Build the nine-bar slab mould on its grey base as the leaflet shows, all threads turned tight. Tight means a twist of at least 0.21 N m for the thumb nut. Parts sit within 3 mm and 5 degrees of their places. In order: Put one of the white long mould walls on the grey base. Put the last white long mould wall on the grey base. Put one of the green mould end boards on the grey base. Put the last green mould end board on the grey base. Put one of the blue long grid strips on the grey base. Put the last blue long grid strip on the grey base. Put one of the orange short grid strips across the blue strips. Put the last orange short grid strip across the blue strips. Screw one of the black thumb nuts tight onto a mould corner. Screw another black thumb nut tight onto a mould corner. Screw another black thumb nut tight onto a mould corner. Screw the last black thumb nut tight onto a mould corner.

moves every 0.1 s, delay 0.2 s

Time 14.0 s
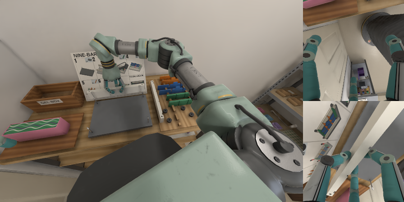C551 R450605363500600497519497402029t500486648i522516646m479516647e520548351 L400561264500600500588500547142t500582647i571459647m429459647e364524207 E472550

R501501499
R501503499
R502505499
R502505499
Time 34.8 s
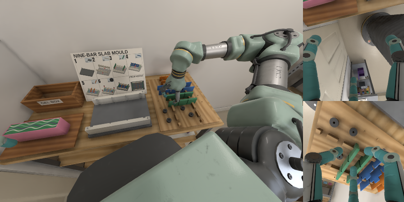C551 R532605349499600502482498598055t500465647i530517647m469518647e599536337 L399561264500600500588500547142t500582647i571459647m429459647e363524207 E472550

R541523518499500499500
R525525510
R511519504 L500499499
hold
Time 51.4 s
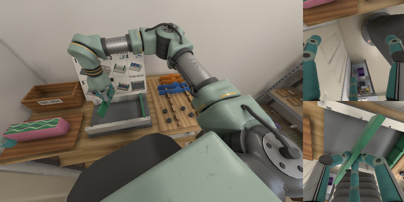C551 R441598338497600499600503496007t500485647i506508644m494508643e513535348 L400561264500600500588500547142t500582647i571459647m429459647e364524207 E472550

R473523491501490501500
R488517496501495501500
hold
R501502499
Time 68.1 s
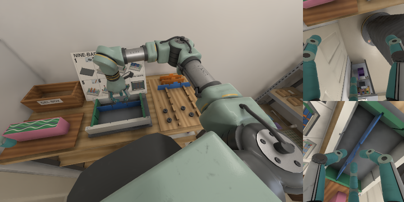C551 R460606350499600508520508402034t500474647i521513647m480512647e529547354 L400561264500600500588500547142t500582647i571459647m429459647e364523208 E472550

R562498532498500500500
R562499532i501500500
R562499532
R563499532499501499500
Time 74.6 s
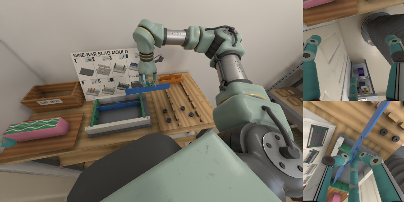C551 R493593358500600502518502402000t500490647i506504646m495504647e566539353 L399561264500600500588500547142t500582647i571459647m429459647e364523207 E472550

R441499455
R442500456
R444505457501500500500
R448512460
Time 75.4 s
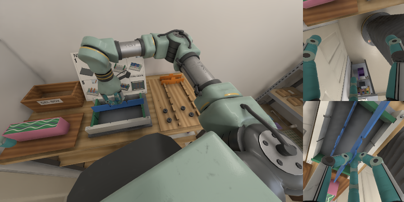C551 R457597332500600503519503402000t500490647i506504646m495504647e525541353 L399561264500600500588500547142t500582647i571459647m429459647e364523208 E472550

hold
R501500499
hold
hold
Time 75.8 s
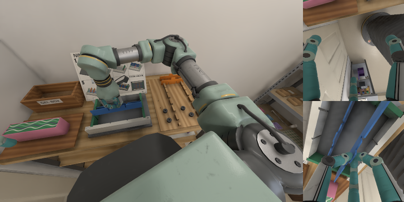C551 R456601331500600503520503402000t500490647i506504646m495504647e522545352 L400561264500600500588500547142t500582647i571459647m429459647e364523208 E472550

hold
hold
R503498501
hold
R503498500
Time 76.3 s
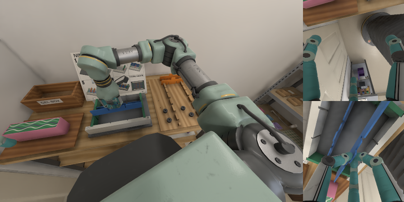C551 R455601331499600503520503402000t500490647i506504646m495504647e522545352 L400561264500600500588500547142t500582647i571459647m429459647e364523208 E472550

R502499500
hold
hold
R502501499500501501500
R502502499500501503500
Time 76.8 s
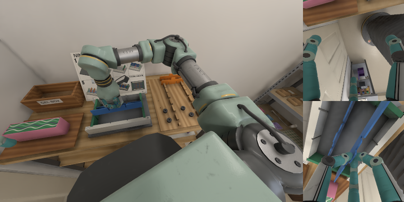C551 R456601331499600503520503402000t500490647i506504646m495504647e523545352 L399561264500600500588500547142t500582647i571459647m429459647e364523208 E472550

R502504499
R501506499
R501507499
R501507499
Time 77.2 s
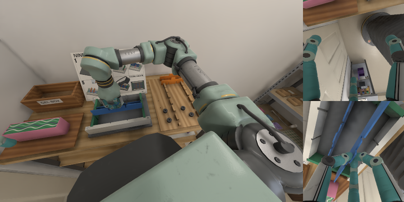C551 R456602331497600503519503402000t500490647i506504646m495504647e524546353 L400561264500600500588500547142t500582647i571459647m429459647e364523208 E472550

R501505499
hold
hold
hold
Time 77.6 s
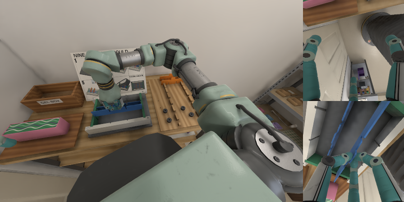C551 R456605331497600503519504402000t500490647i506504646m495504647e524548353 L399561264500600500588500547142t500582647i571459647m429459647e364523208 E472550

hold
R502505500
R502512500
R502519500
R501521500
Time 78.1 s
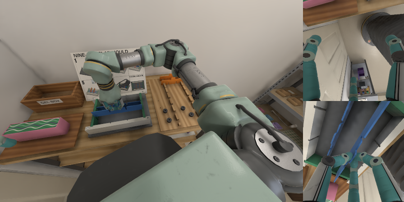C551 R456606331497600503519504402000t500490647i506504646m495504647e524549353 L399561264500600500588500547142t500582647i571459647m429459647e364523208 E472550

R501521500
R501519499
R501513499
hold
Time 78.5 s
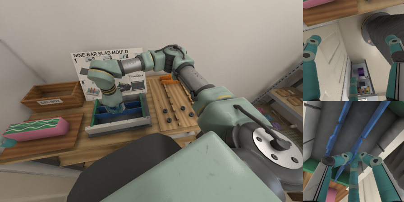C551 R456613331497600503519503402000t500490647i506504646m495504647e524553353 L399561264500600500588500547142t500582647i571459647m429459647e364523208 E472550

hold
hold
Rt500508496i491495495m509493494
R502499500t500501500i499500500m501500500
R502498500t500498500i501501500m499501500
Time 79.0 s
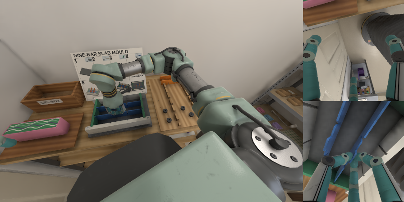C551 R456616331497600503519504402001t500489647i507505646m495504647e524556353 L399561264500600500588500547142t500582647i571459647m429459647e364523208 E472550

R502495500t500497500i502501500m498501500
R504486501t500497499i503501499m497501499
R508476505t500493499i507503499m491504499
R519469516t500485500i514507500m484508500
R532470527t500488500
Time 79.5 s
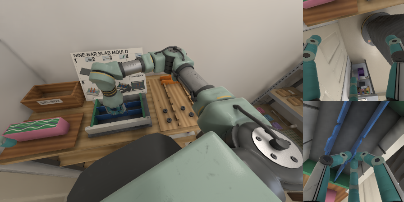C551 R456614331497600503519503402008t500486647i509506646m492506647e524555353 L399561264500600500588500547142t500582647i571459647m429459647e364523208 E472550

R543478537t500493500i509505501
R550488542499500499500
R553496545i502501500m498500500
R553498546
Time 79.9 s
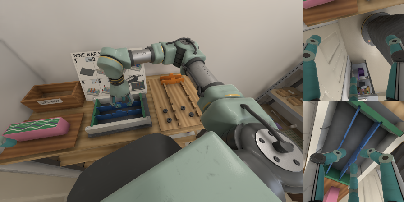C551 R466605340497600503519504402036t500473646i522513647m478514647e534548355 L400561264500600500588500547142t500582647i571459647m429459647e364523208 E472550

R553499546
R553499545500501499500
R554499545
R553498545
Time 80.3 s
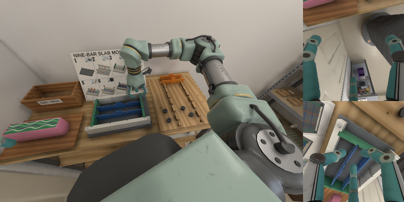C551 R483605355498600502519502402038t500473646i523513646m477513647e553546355 L399561264500600500588500547142t500582647i571459647m429459647e364524207 E472550

R553499546
R553499546500500499500
R553499546
R553499545499500499500
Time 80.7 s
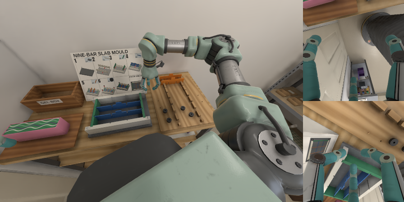C551 R500605370498600502518502402038t500473646i523513646m477513647e568545353 L399561264500600500588500547142t500582647i571459647m429459647e364524207 E472550

R553498545
R553499545
R553499546500501499500
R553499545
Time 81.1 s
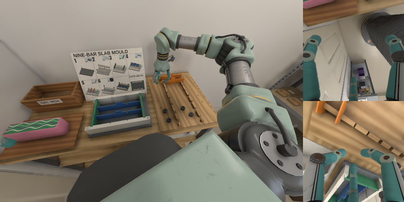C551 R517605385499600500518500402038t500473646i523513646m477513647e578545350 L399561264500600500588500547142t500582647i571459647m429459647e364524207 E472550

R551503544
R548507540
R536515530
R524518520
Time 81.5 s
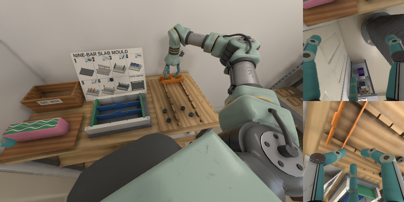C551 R534605401499600500517500401038t500473646i523513646m477513647e582544348 L399561264500600500588500547142t500582647i571459647m429459647e363524207 E472550

R512515509
hold
hold
hold
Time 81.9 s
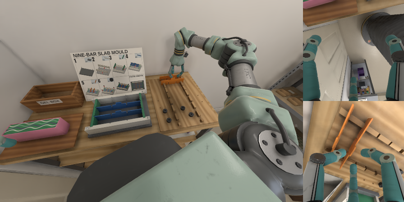C551 R542611407500600500517500402038t500473646i523513646m477513647e581547348 L399561264500600500588500547142t500582647i571459647m429459647e363523207 E472550

hold
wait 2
R498498498
hold
hold
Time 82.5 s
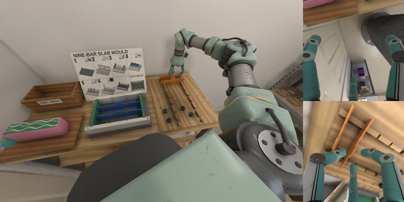C551 R542611407500600500517500401038t500473646i523513646m477513647e582548348 L399561264500600500588500547142t500582647i571459647m429459647e363524207 E472550

hold
hold
R500505498t500504500i497498500m504498500
R500511498t500505500i496498500m505497500
R500517498i496498500m505497500
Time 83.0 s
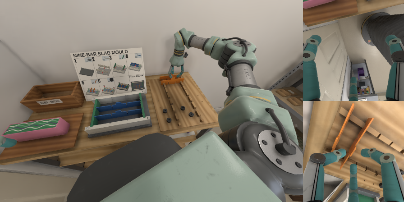C551 R542611407500600500517500401038t500473646i523513646m477513647e581548348 L399561264500600500588500547142t500582647i571459647m429459647e363524207 E472550

R500517499t500505500i496498500m505497500
R500513499t500505500i496497500m505497500
R500508498t500505500i496497500m505497500
R500503498t500505500i496497500m505497500
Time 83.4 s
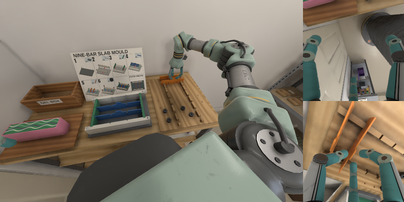C551 R542616407500600500517500401027t500478646i519511647m482510647e581550348 L399561264500600500588500547142t500582647i571459647m429459647e363524207 E472550

Rt500505500i496498500m505497499
Rt500505500i496498500m505497499
Rt500505500i495498500m505497500
Rt500505500i495497500m504498500
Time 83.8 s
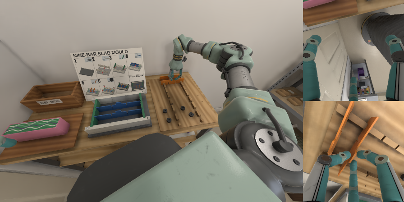C551 R541618407500600500517500401015t500485646i515508647m488507647e581551348 L399561264500600500588500547142t500582647i571459647m429459647e363524207 E472550

Rt500499500i495497500m500501500
Rt500499500i495497500
Ri495497499m499500499
Rt500502499i498499499m501499499
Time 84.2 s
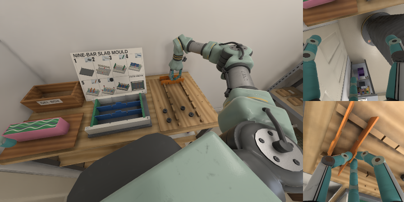C551 R541618407500600500517500401007t500488647i510506647m491506647e581551348 L399561264500600500588500547142t500582647i571459647m429459647e363524207 E472550

Rt500508496i493495495m508495496
Rt500513494i488492491m514491492
R500496499t500515492i484489488m517490489
R500485499m514491490
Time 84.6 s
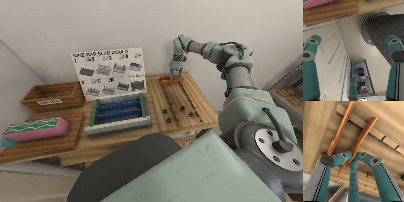C551 R541618407500600500517500401004t500488647i507505647m492505646e581551348 L399561264500600500588500547142t500582647i571459647m429459647e363524207 E472550

R500472499
R498454497500501500500
R495442494500503500500m513491491
R483440486500508500500
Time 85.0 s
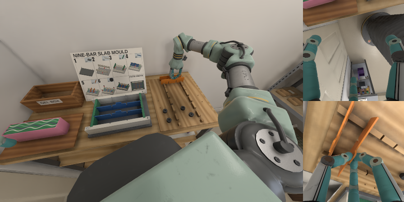C551 R541616407500600500517500402001t500489646i506504646m494504645e581550348 L399561264500600500588500547142t500582647i571459647m429459647e363523207 E472550

R470448477500513499500
R458465468500519499500i486489490
R450481463500522499500
R447492461500524500500
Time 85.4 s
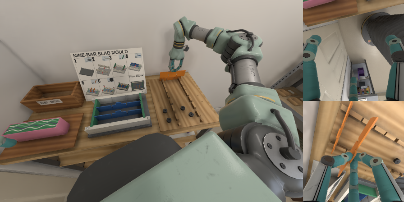C551 R538599405500600501512501401001t500489646i506504646m494504645e581541348 L399561264500600500588500547142t500582647i571459647m429459647e363523207 E472550

R445497460500525500500
R446498460500525500500
R446499459500525500500
R446498459500525500500
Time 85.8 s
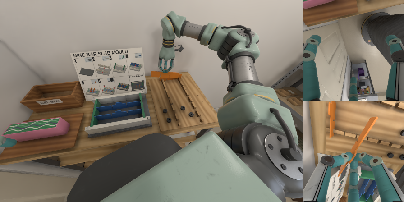C551 R520593392501600501484501401001t500489646i506504646m494504645e576539349 L399561264500600500588500547142t500582647i571459647m429459647e364524207 E472550

R446498459500525500500
R445499459500525500500i487488490m513490491
R446499459500525500500
R446499459500525500500
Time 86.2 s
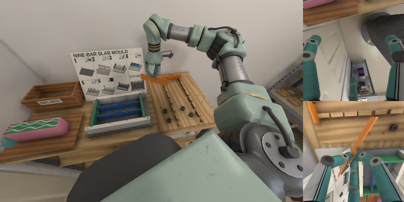C551 R502593379502600501458501409001t500489646i506504646m494504645e567540352 L399561264500600500588500547142t500582647i571459647m429459647e364523207 E472550

R446499460500525500500
R446499460500526500500
R446499460500525500500
R446498459500525500500
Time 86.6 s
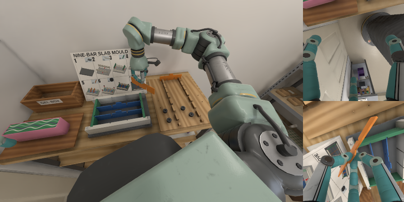C551 R484593366502600501434502425001t500489646i506504646m494504645e552542355 L399561264500600500588500547142t500582647i571459647m429459647e364523207 E472550

R446499459501525500500
R446499459501525500500
R447500460501525501500
R449505461501524501500
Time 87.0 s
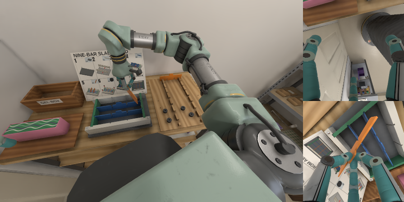C551 R466593353503600500416503446001t500489646i506504646m494504645e534544354 L399561264500600500588500547142t500582647i571459647m429459647e364523207 E472550

R453512464501523501500i488487490m512489491
R465520473500517500500
R479523483500511500500
R491518492
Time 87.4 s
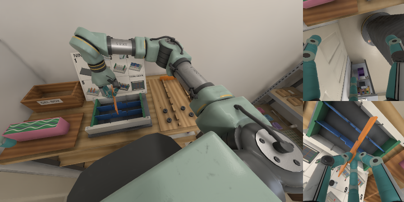C551 R449595341503600501404503471001t500489646i506504646m494504645e516547350 L399561264500600500588500547142t500582647i571459647m429459647e364523208 E472550

hold
hold
hold
hold
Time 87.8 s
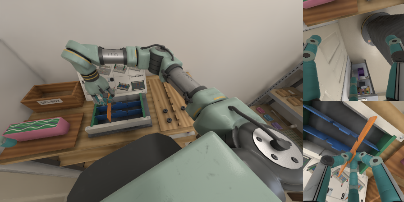C551 R443601337504600500402504481001t500489646i506503646m494504645e510552348 L400561264500600500588500547142t500582647i571459647m429459647e364523208 E472550

hold
hold
R503499501
hold
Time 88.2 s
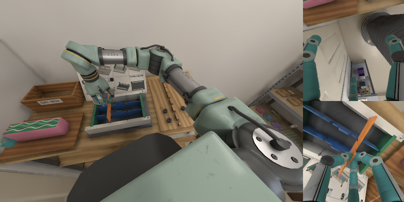C551 R443601337503600501402503481001t500489646i506503646m494504645e510553348 L400561264500600500588500547142t500582647i571459647m429459647e364523208 E472550

hold
hold
hold
R501499500500501500500m511489492
R501499500500502500500
